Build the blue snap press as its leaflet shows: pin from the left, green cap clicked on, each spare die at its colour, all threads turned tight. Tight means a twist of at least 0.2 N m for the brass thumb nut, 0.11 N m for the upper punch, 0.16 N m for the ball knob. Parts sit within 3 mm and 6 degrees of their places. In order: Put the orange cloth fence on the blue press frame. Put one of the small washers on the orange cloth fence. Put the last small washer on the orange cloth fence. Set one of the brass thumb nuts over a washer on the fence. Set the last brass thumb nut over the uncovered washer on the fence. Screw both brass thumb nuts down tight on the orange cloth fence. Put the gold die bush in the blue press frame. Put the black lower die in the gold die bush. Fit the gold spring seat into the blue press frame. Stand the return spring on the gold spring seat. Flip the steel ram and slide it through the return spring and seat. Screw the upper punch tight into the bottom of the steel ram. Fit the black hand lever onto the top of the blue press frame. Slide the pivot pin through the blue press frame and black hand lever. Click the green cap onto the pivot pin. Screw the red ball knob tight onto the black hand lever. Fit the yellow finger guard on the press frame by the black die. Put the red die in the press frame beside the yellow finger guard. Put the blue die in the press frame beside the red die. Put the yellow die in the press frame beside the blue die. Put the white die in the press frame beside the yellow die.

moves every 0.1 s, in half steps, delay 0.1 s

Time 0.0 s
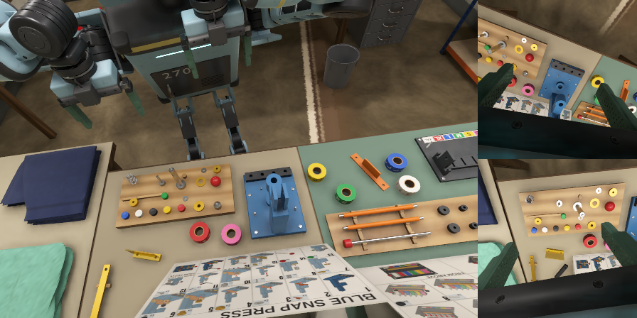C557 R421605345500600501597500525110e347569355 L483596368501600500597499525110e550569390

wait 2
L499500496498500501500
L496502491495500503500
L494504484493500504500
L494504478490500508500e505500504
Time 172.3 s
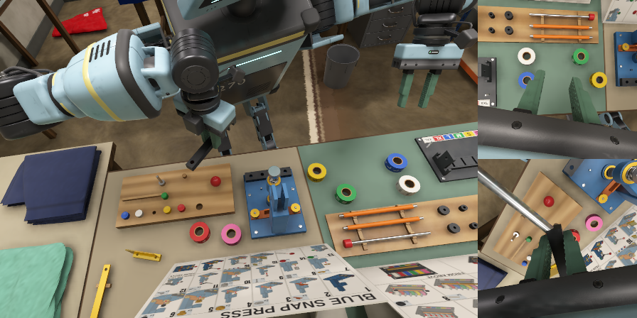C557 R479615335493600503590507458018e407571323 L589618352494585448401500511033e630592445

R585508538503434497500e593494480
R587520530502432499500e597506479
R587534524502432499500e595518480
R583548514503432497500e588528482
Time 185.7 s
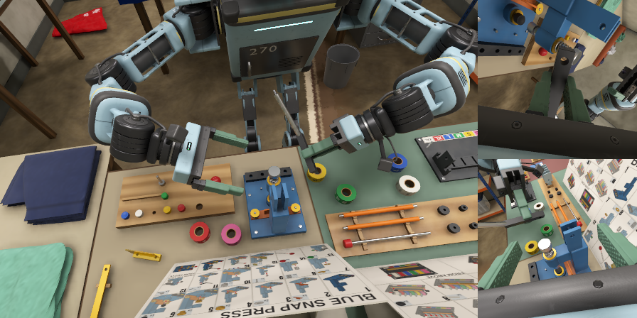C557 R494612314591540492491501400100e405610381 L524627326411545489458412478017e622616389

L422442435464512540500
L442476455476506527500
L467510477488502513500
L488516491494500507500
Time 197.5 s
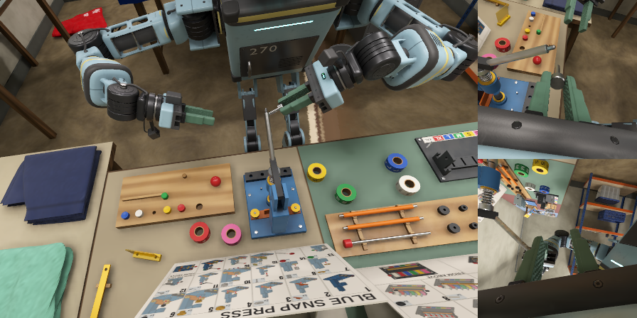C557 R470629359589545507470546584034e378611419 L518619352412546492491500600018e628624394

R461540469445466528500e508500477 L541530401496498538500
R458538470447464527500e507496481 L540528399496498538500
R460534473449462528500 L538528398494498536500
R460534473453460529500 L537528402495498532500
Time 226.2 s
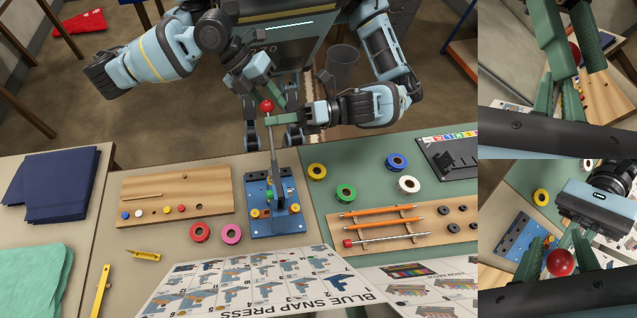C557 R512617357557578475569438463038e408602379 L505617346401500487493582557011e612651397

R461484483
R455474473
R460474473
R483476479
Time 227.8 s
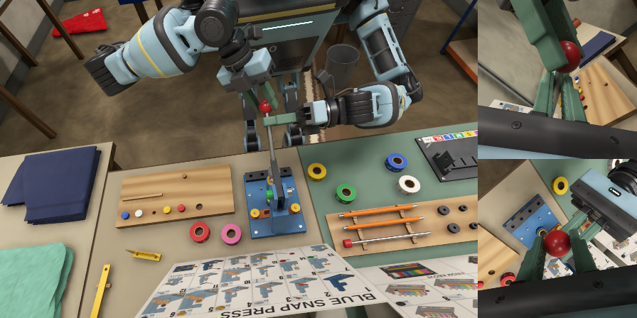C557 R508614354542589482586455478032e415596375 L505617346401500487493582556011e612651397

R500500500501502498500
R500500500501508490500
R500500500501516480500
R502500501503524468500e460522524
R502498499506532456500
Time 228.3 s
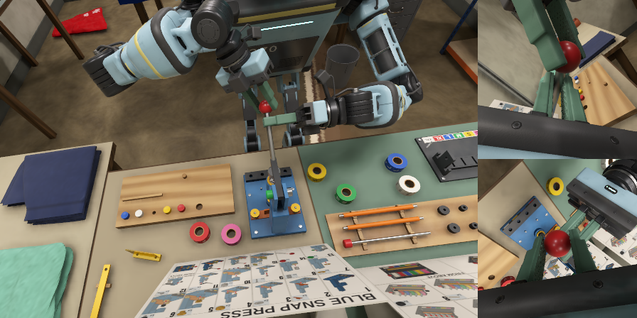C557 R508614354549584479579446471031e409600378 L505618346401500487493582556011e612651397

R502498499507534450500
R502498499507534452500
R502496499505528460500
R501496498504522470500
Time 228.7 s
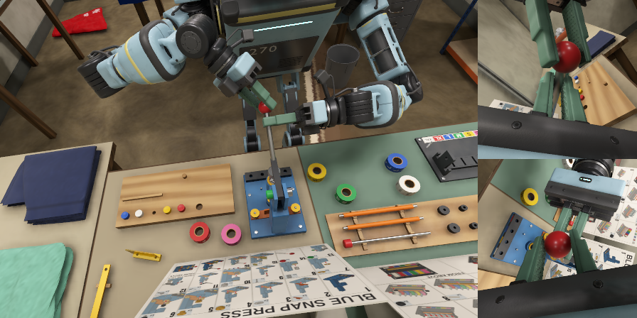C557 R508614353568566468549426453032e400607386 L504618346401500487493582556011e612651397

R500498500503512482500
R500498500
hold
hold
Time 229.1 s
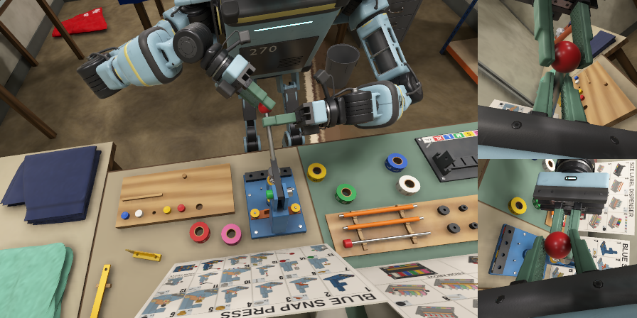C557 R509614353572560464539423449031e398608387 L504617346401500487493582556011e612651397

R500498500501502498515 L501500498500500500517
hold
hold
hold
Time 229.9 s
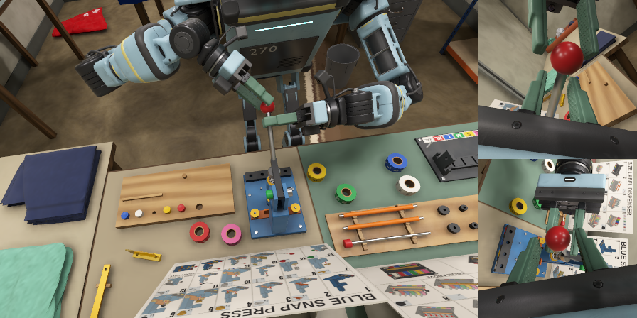C557 R505610355572559463538423449047e395607390 L505617345401500487493582556028e612651397

R447478496e463488544
R455484492
R471490492
hold
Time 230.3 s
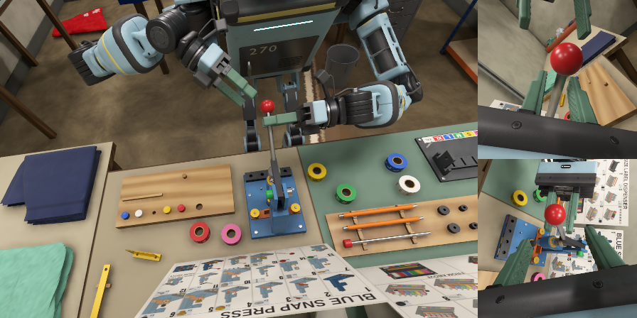C557 R495607354572559463538423449069e389606398 L504617346401500487493582556028e612651397

hold
hold
L500500500500500500478
hold
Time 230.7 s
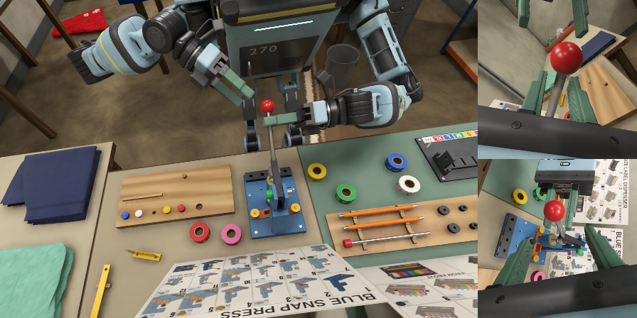C557 R495607354572559463538423449069e389606398 L505617345401500487493582556024e612651397

hold
hold
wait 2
L498500499
L494500498
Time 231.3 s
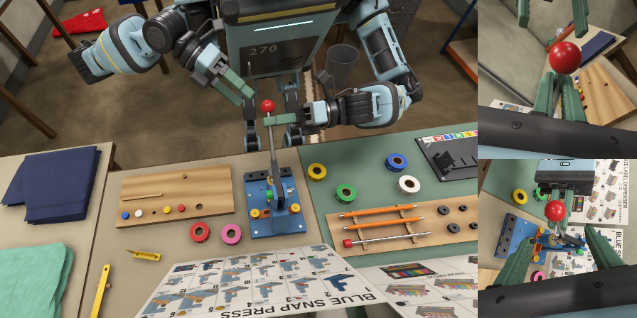C557 R495607354572559463538423449069e389606398 L504618345401500487493582556011e612651397

L494500498
hold
L498500499499502502517
hold
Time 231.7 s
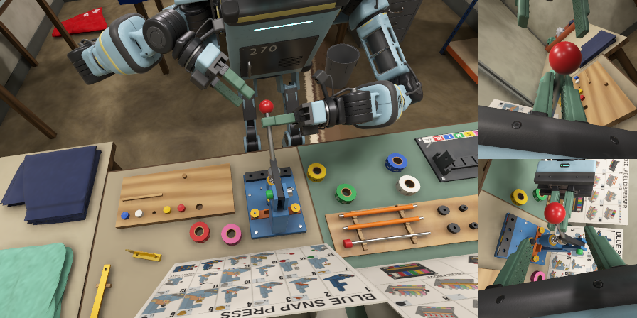C557 R495607354572559463538423449069e389606398 L504617345401500487493582557012e611651397

hold
L498500501500500500500
hold
hold
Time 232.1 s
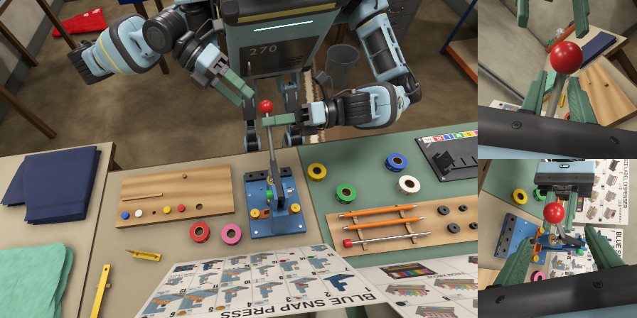C557 R495607354572559463538423449069e389606398 L503618345401500487493582557028e611651397

hold
R500490500500500500463 L526500503
R500482500 L556500507505498497500
R502486501 L586500513522490489500
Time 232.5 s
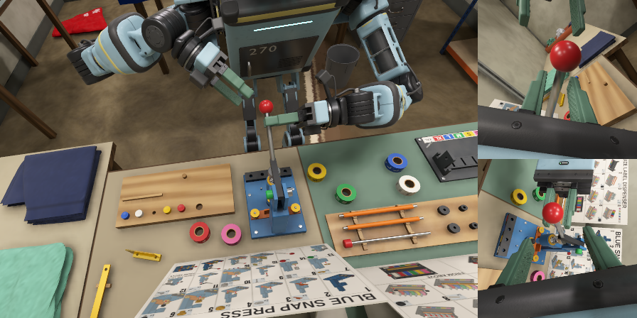C557 R495605354572559463538423449051e390605397 L509618346401501487493581558028e615651399

L602500520539482479500
L604500520550476474500
L598502520554472475500
R498500499 L590502518554466477500
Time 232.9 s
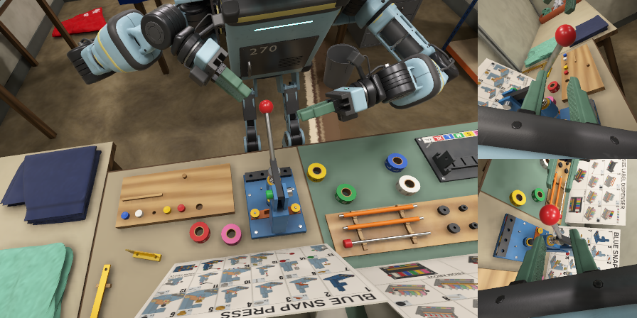C557 R495604354572559463538423449032e390605397 L531618350406523474493559581028e638637407

L586502519552464477500
L584500519549460480500
L585500517546456482500
L585502517546454483500
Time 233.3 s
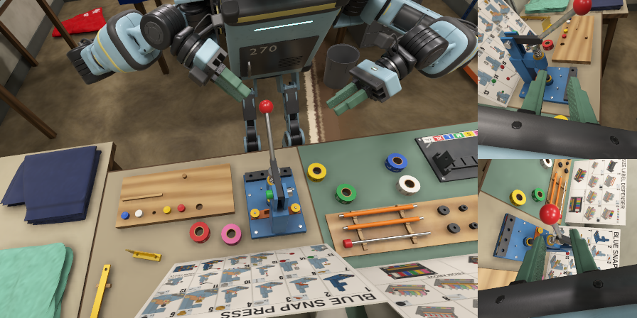C557 R495604354572559463538423449032e390605397 L550618355421549462473528592028e650623416

L585502517544452483500
L584500519540450484500
L588498520537446487500e524454535
L591498523532444488500e523458539
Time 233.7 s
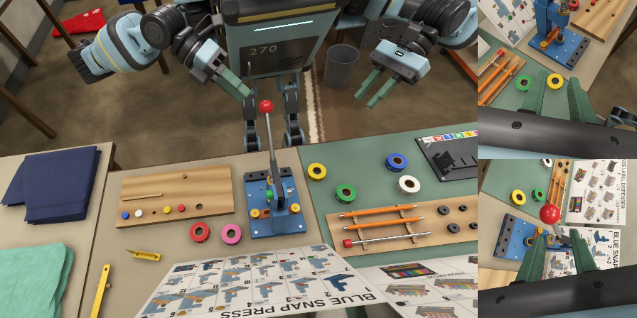C557 R495604354572559463538423449032e390605397 L568618359444569454441506581028e656612424

L595498524530442488500e521464539
L601496525526440488500
L603496526522444489500
L587496522515456492500
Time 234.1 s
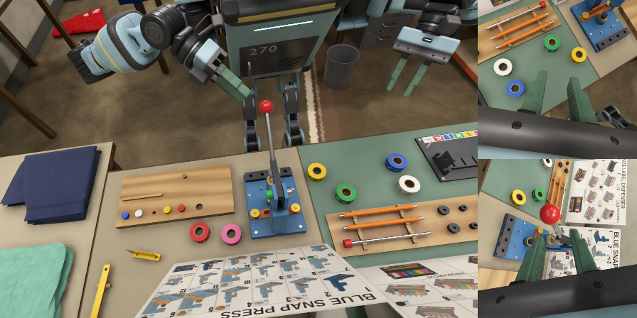C557 R495604354572559463538423449032e390605397 L590617364472582450412499548028e661606433

L562496515510470494500
L533498507505484495500
hold
hold
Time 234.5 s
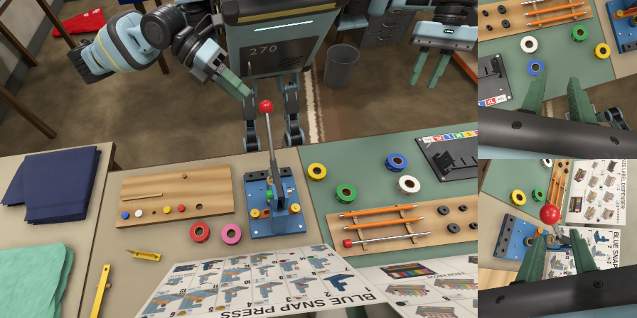C557 R495604354572559463538423449032e390605397 L599617366481585450406500535028e662605437

hold
B501499500
B507495500
B517487499
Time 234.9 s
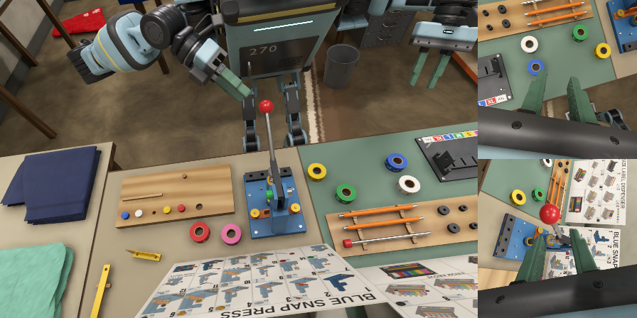C557 R495604354572559463538423449032e389605396 L598617366481585450406500535028e661605436

B528479498
B537473497
B540471496
B539472496
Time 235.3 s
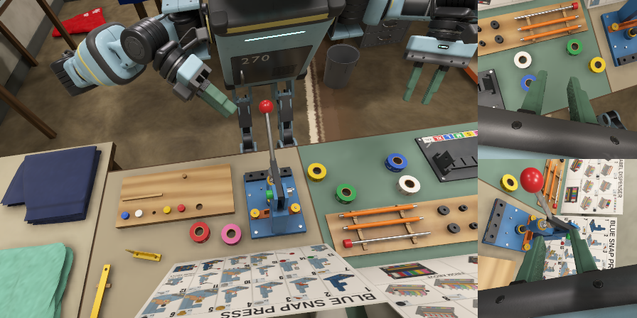C557 R484604337571559463537423449032e380605382 L588617348481585451407500536028e652605419

B533476497
B524482499
B512491499
hold
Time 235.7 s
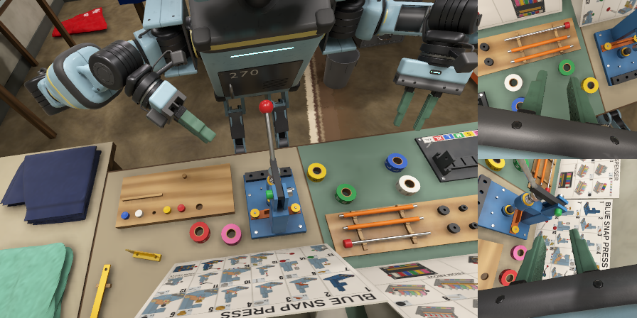C557 R476605325571559463537423448032e372605370 L580617335481585451407500537028e645605406

hold
hold
hold
hold
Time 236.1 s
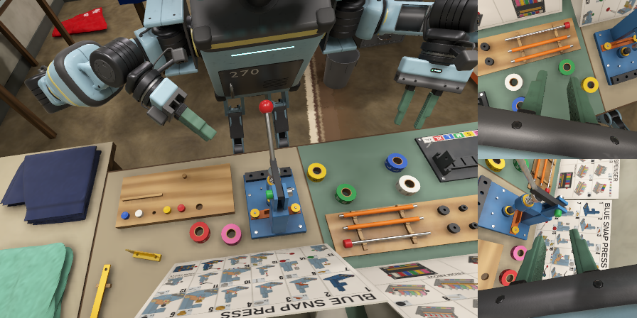C557 R477604326571559462537423448032e373605371 L581617337481585451407500537028e645605406

hold
hold
R484514491504502499500
R462532479511506497500
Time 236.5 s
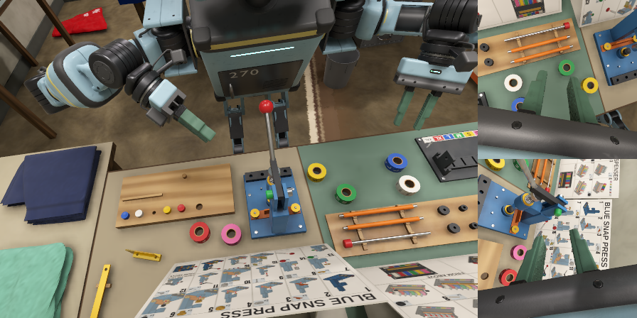C557 R476605326571560463537423447032e372605372 L581617337481585451407500537028e645605406

R440550467518508495500
R428560462525512492500
R422566458529514491500
R420566458532516490500
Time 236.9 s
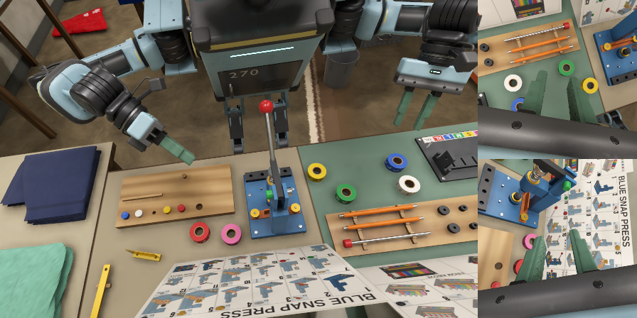C557 R462617318572562467527432432032e366610382 L581617337481585451407500537028e645605406

R420568458536518491500
R420568458538520492500
R420570458538520492500
R420568460537520493500
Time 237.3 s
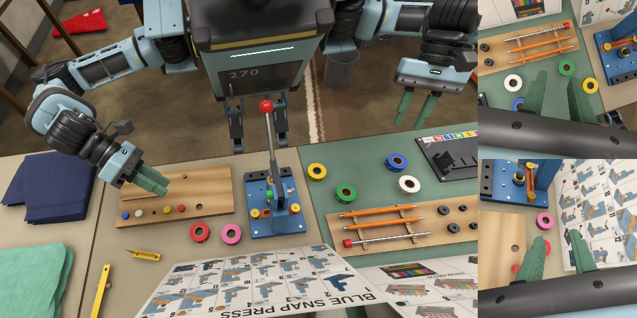C557 R444632308572564475512452413032e364612386 L581617337481585451407500537028e645605406

R422566460537520493500
R422568458536520495500e509512482
R420568458536520497500e513512475
R420566458534520497500e517514469
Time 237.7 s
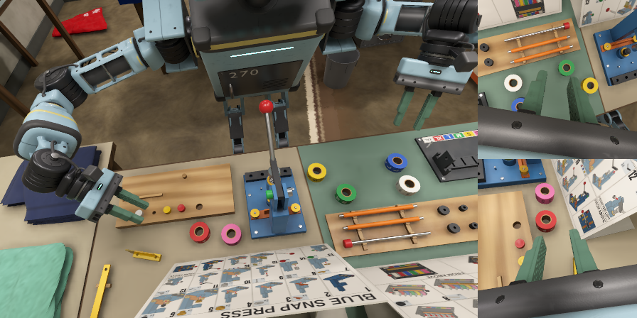C557 R427646299572567483497478402032e366615383 L581617336481585451407500537028e645605406

R422566458530518498500
R428562460525516499500
R442550470518512501500
R458534478512508501500
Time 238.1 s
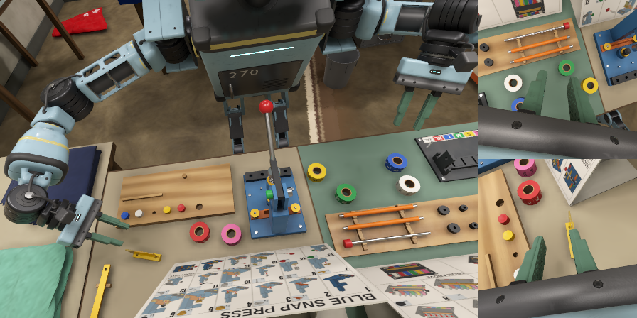C557 R412660291571569488485498401032e371619375 L581617336481585451407500537028e645605406

R478516488
hold
R500500500
hold
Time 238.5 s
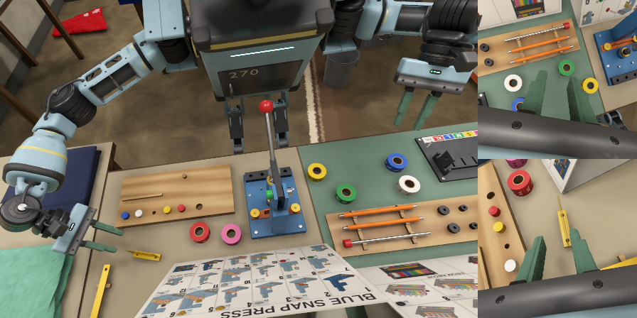C557 R409662290571569488484500401032e372620373 L581617337481585451407500537028e645605406

R501504498
R506516491
R514530485502498501500
R519540484
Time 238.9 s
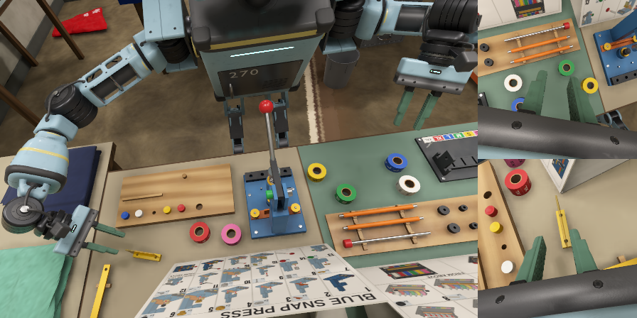C557 R410665288571570489484500401032e374622371 L581617337481585451407500537028e645605406

R518542488
R516540494
R513532497
R509520498
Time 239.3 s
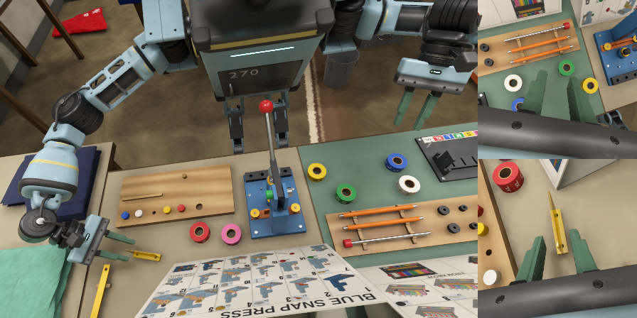C557 R414673286571570490485501401032e377625369 L581617337481585451407500537028e645605406

hold
hold
R498500501500500500468
hold
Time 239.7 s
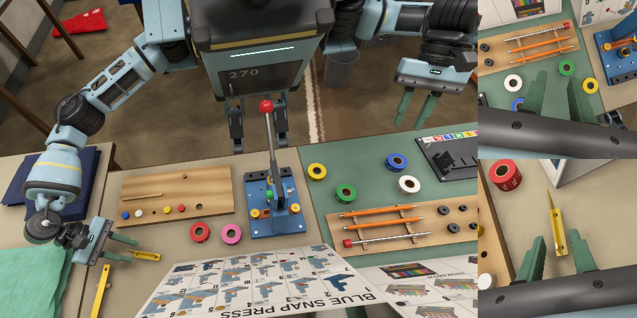C557 R414674286571570489485501401024e377626369 L581617336481585451407500537028e645605406

R500500500
hold
hold
hold
R502472501
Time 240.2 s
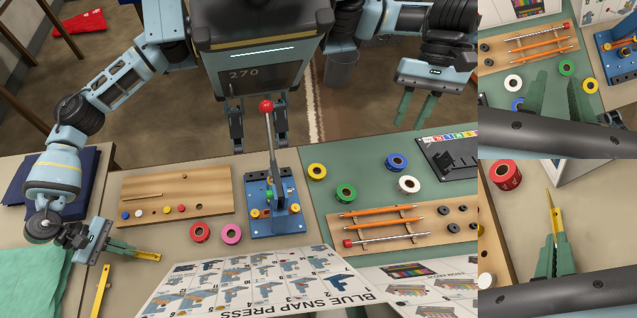C557 R414674286571570489485501401002e377626369 L581617336481585451407500537028e645605406

R507446504
R535444522500498500500
R570458542500494500500
R591476554500492500500e479484525
